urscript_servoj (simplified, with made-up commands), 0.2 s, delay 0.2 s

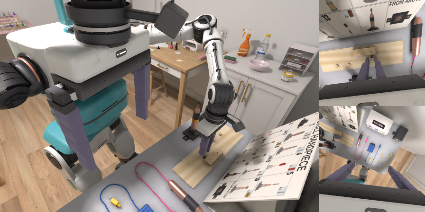R joints 148 40 -117 98 -47 98 -129, 388 -208 356, 0 0 -100, 0 -100 0, 128. L joints 104 22 -120 88 105 -67 45, 494 113 42, 0 0 -100, -25 -97 0, 19. Torso joints 328. Base. Camera 556 -362 588, -39 69 -61, 85 52 4
right: servoj([2.5749, 0.7022, -2.0383, 1.7165, -0.8227, 1.7189, -2.2523])
right: rq_move(0)
left: servoj([1.8181, 0.3893, -2.0896, 1.5445, 1.8321, -1.1665, 0.7842])
left: rq_move(216)
set_torso([0.328])
set_base([0.000, 0.000, 0.0000])

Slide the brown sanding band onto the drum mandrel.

left: servoj([1.8010, 0.3869, -2.0947, 1.5402, 1.8183, -1.1520, 0.7892])
